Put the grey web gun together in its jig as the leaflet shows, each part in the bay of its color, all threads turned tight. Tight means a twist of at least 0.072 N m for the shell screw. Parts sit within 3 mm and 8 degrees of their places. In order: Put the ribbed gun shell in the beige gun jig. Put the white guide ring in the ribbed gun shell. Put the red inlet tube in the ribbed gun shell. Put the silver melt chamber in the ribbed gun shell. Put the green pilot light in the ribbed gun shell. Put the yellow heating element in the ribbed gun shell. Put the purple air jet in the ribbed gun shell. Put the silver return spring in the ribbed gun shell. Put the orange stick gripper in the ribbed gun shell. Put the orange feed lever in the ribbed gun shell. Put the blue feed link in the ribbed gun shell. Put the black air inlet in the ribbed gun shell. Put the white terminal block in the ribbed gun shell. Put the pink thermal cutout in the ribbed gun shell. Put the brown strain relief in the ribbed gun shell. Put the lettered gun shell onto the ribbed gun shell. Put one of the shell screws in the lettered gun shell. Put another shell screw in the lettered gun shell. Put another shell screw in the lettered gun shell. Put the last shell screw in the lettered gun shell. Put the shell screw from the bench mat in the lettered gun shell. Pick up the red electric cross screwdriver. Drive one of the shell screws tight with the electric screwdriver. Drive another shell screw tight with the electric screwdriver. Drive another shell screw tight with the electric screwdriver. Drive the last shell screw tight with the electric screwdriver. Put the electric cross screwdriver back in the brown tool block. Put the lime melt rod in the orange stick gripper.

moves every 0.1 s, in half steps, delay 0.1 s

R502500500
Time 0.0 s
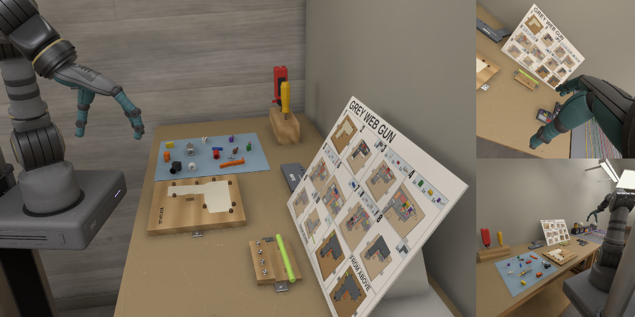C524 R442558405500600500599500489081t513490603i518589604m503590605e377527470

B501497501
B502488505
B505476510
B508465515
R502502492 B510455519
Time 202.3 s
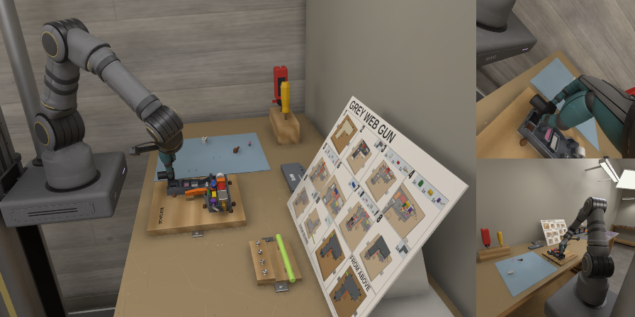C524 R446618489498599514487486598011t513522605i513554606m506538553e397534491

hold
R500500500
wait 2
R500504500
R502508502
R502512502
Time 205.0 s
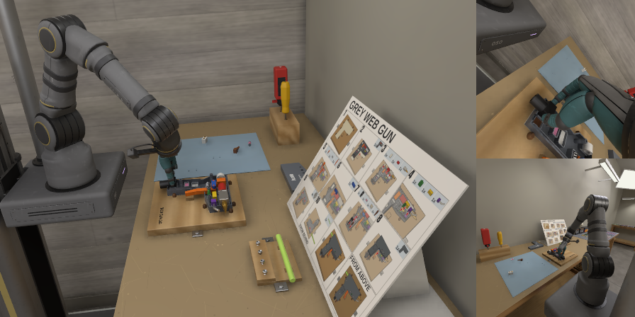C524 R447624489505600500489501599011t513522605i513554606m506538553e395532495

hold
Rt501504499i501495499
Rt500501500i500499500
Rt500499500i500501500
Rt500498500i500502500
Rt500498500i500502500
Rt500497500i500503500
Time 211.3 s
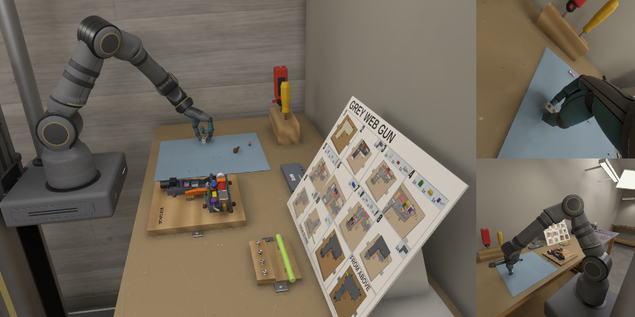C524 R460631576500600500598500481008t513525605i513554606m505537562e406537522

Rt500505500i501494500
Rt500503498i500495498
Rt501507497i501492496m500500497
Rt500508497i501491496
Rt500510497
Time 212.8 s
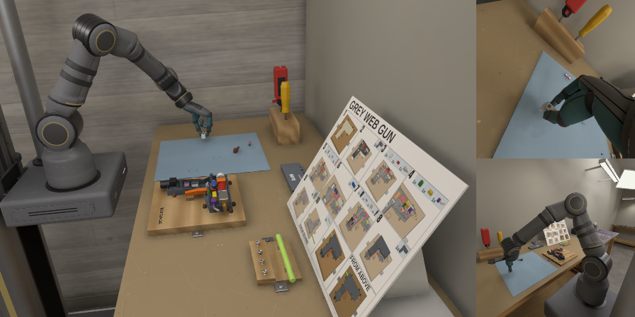C524 R460625576500600500598500481003t513528604i513550606m505537554e403535520

R500456500
R500480500
hold
hold
hold
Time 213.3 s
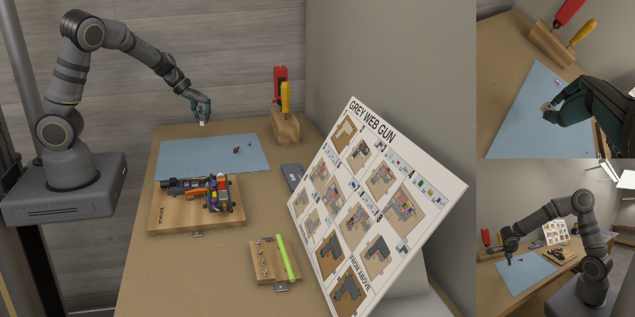C524 R460615576500600500598500481003t513528605i513550606m505538553e398532519

R502500498 B501501500
B507507500
B517517500
B526526500
B529529500
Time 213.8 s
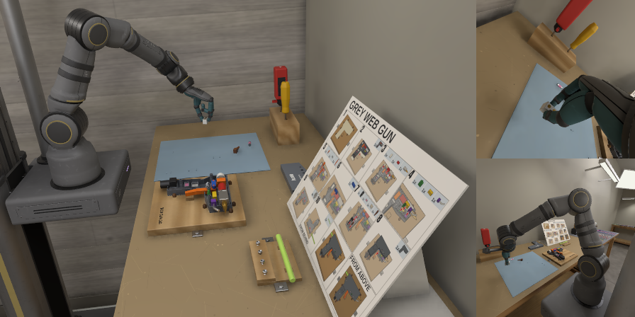C524 R464615581500600500598500481003t513528605i513550606m505538552e401532522

B524524500
B513513500
hold
hold
hold
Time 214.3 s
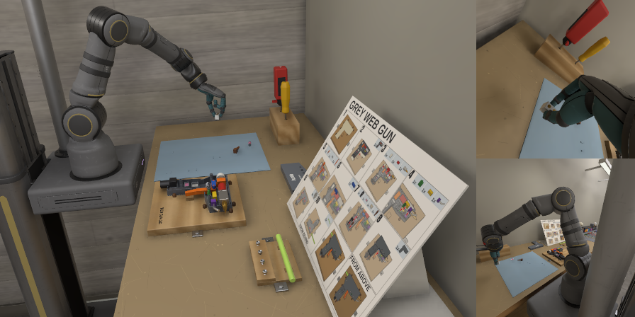C524 R471615590500600500598500481003t513528605i513550606m505538552e409532533

hold
hold
hold
R497496470498522498500
R494492440498546498500
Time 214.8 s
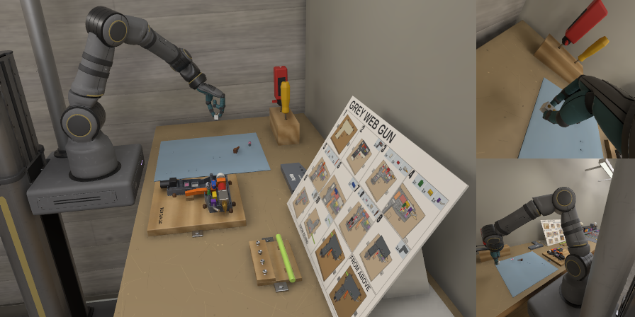C524 R471615590500600500598500480003t513528605i513550606m505538552e409532532

R491486402496578496500
R491482376494598496500
R488482360490610496500
R488482354488614498500t500509497
R488484354488616500500
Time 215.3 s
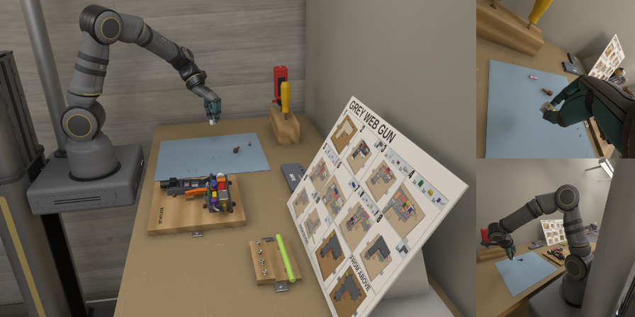C524 R469613571501600497575497434003t513528605i513550606m505538552e406531532

R488488352488618502500
R488494352488618504500
R490498350490618504500
R490502350490618506500e545518465
R490508350492618508500e551522457
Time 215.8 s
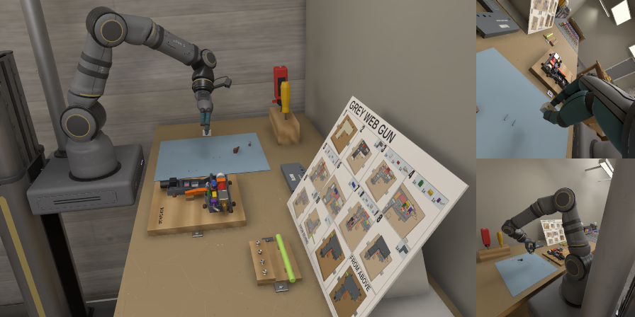C524 R466611537493599491493490401003t513528604i513550606m505538552e410532529

R490514350492616510500e553528451
R490518350494616510500e552534445
R488522350496616510500e552540437
R488522352498614510500
R488524362498604510500
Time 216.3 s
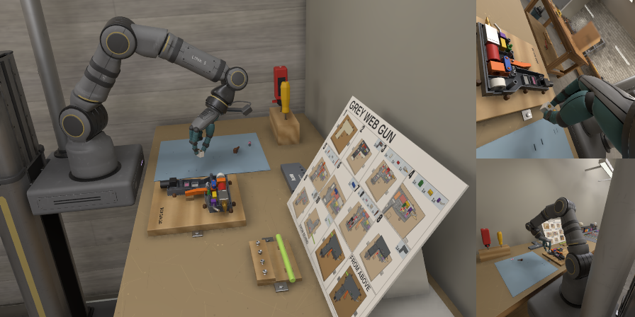C524 R463614506481598499421484440003t513528604i513550606m505538552e420538518

R489524380500590508500
R492530418500562506500
R497534454500536502500
R499528482
R500516494
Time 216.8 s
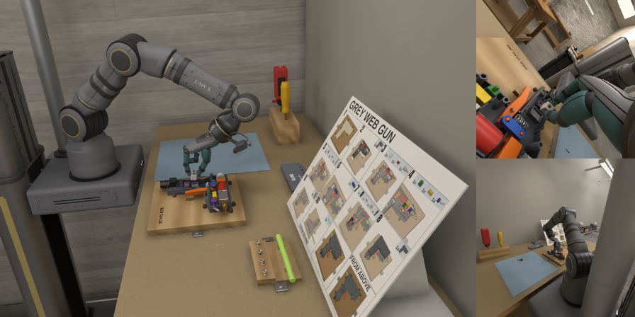C524 R461620487478597510403480487003t513528604i513550606m505538552e428547506

hold
hold
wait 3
R500500502
hold
hold
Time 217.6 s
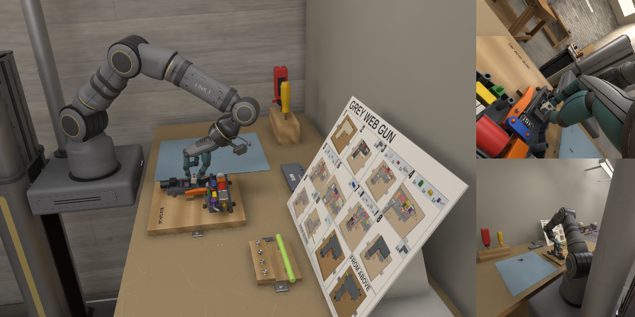C524 R461622487479597510403480488003t513528604i513550606m505538552e428548506

hold
hold
R502504500
R502508500500502500500
R502512500
R502510500
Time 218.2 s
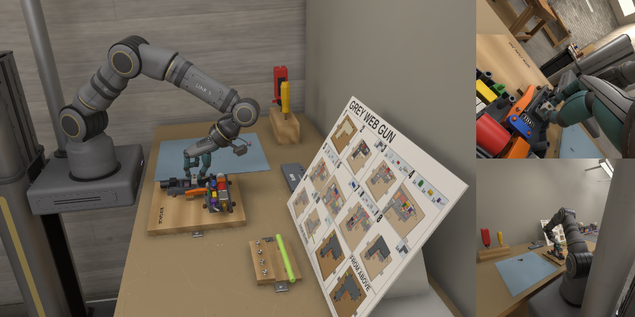C524 R462623487479597510403480488003t513528604i513550606m505538552e429548506

hold
R502504500
R502502498
R504500496
R504500496500500498500
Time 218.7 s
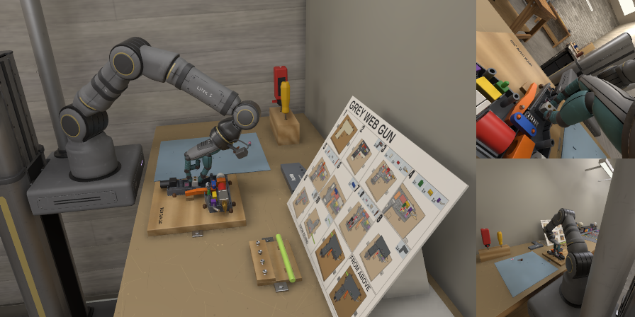C524 R462624487479597510403480488003t513528604i513550606m505538552e429549505

R502500498498500494500e498492510
R498502500494500486500
R494502502489500476500
R492504504487500472500
R492504504487500472500
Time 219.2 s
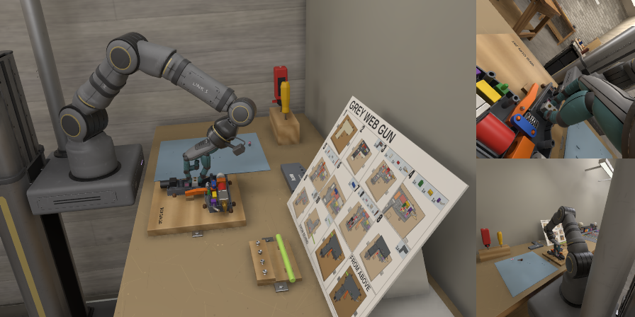C524 R462624487485599507402486489003t513529604i513551606m505538552e427546507

R494504504491500478500
R494502502494500484500t501507498
hold
hold
hold
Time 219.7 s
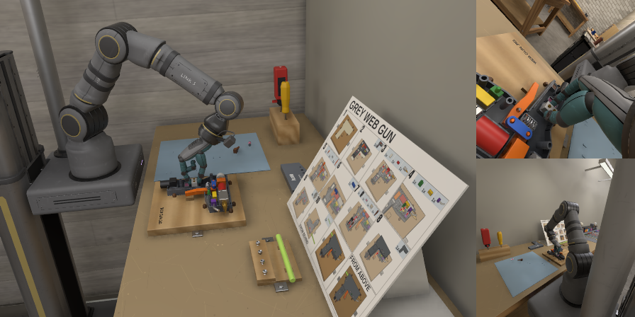C524 R461625487500600500401500490003t513528604i513550606m505538552e421540510

hold
Rt501504499i501495499
Rt500501500i500500501
Rt500499500i500501500
Rt500499500i500502500
Rt500498499i500503499
Rt500497500i499504500
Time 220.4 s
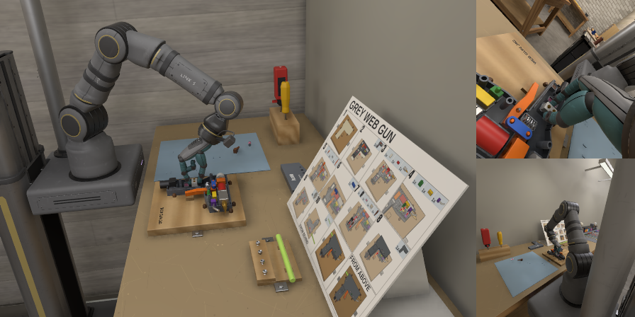C524 R461625487500600500401500490005t513526605i513551606m505538552e421540510

Rt500496500i499506500
Rt500497500i499506500
Rt500499500i499506500
Rt500501500
R500488502500498500500t500501500i499505501
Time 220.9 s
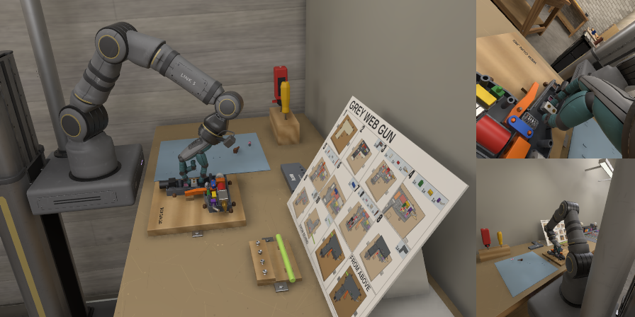C524 R461625487500600500401500489011t513523604i513554605m505538552e421540510

R502466504500494500500i499506501
R512454516500474500500m500500501
R527460535500444500500i500499500m500499504
R539474553500416500500t500495500i501502500m500500505
R548484563500398500500m500500505
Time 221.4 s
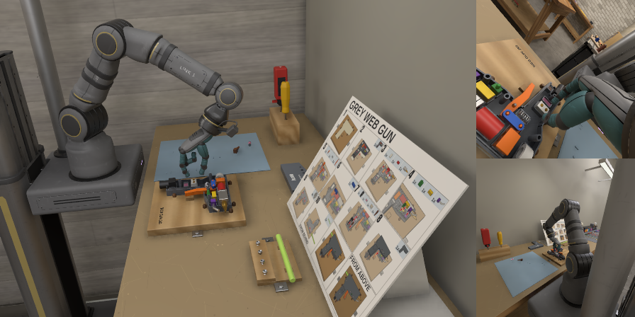C524 R462620489501600500402501481013t513523604i512560606m505538553e419538513

R552486567500392500500m500498504
R554486569500388500500i500500499m500499504
R554488569500388500500t500499500m500500504
R552488569500388500500
R550488569500388500500
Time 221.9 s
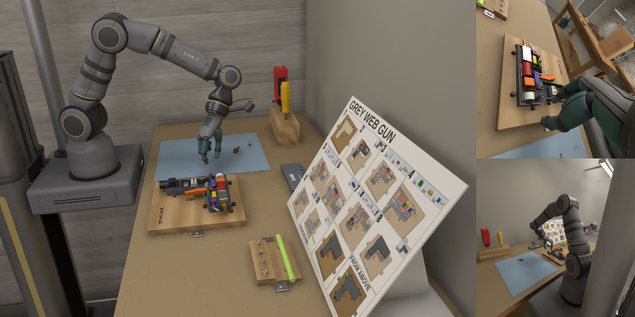C524 R473616503500600501447500416017t512519604i513560605m506536561e415534520

R548488569500388500500
R546490569500388500500
R544492569500388498500
R540494567500390498500
R538496565500390498500
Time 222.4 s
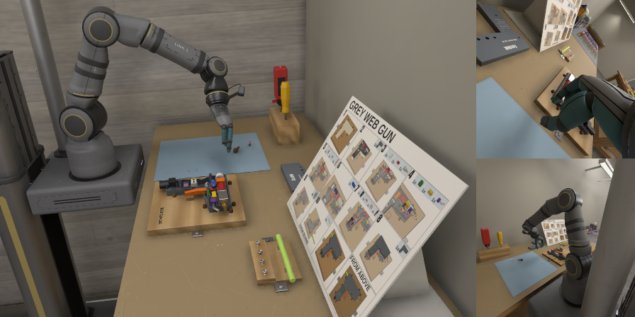C524 R483614518499600500525500403018t512518604i513561605m506537562e407531524

R534498565500388500500
R532500565500388500500
R528500565500388500500
R526502563502388500500
R522504563502388500500e503502476
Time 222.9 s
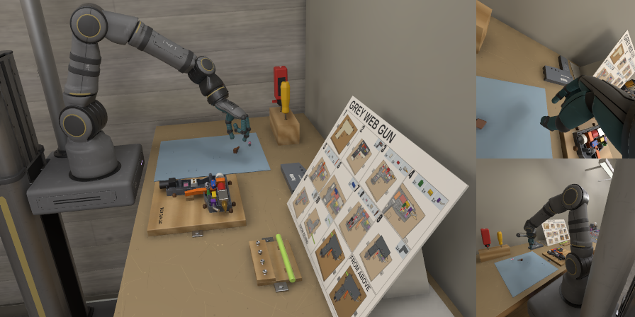C524 R490614532499600499588500452018t512518604i513561605m506537562e401528524

R522508561502388500500
R520510559502390498500
R518510562502390498500
R516508562504390498500
R516506564506388500500
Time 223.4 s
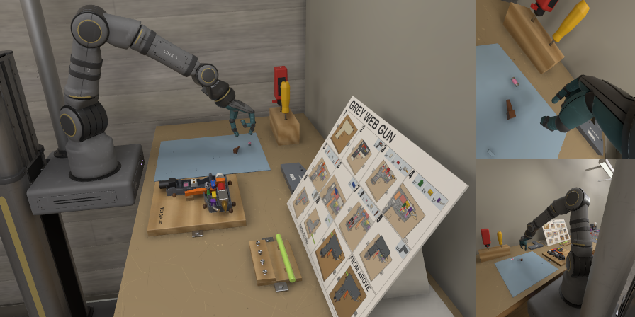C524 R494616545499600498595502530018t512518604i513561605m506537562e405530515

R514504562506388500500
R514506562504388500500
R512512558502390500500
R510520556502396500500
R507534546502416502500
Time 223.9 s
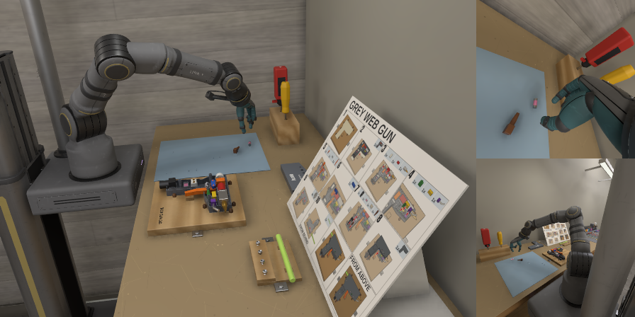C524 R497617557500600499551501586018t512518604i513561605m506537562e424548496

R505548530502446502500
R502546514500472500500
R500530504
hold
hold
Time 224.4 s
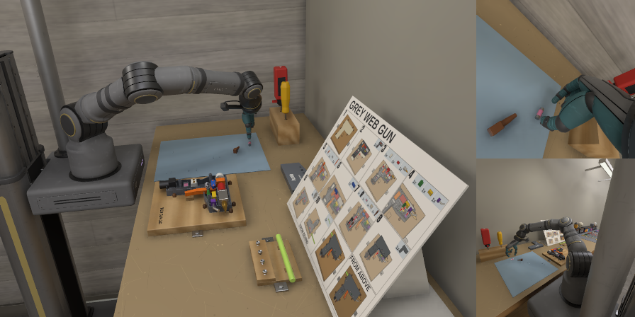C524 R498626565500600500506500600018t512518604i513561605m506537562e435562497

R500500500
hold
R500502500
R500514500500498500500e504514494
R500528500500496500500
R500534498
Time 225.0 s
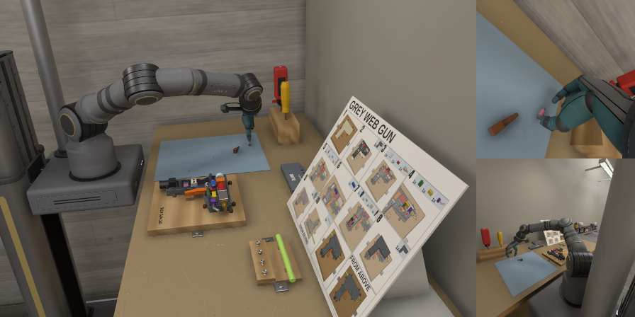C524 R498627565500600500505500600018t512518604i513561605m506537562e436563497

R500534498
R500524500
hold
hold
hold
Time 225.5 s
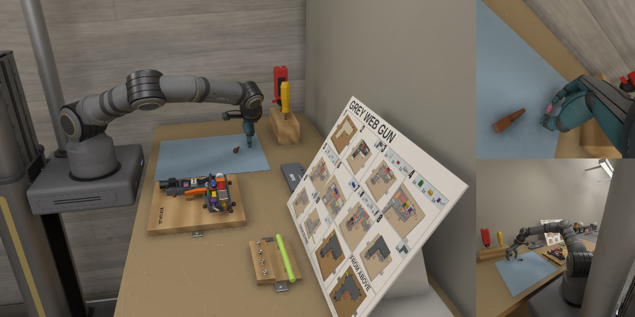C524 R498633565500600500504500600018t512518604i513560605m506537562e437566496

Rt500505500i500497500
hold
hold
Rt500506500i500497501
Ri500497501
Rt500506499i500496500
